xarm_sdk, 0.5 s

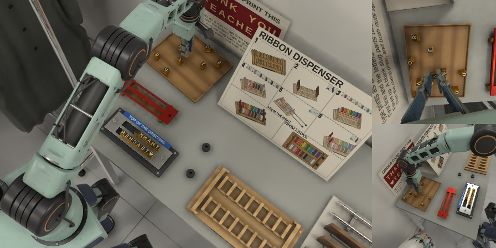R 631 268 56, 0 1 -100, -91 -42 -1, 14. Camera 171 -299 1129, 25 30 -92, 81 -59 3
arm.set_servo_cartesian([631.4, 268.1, 55.6, -179.6, 0.3, -65.4])
arm.set_gripper_position(87)

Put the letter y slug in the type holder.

arm.set_servo_cartesian([559.0, 238.0, 93.8, -179.8, 0.2, -110.7])
arm.set_gripper_position(51)
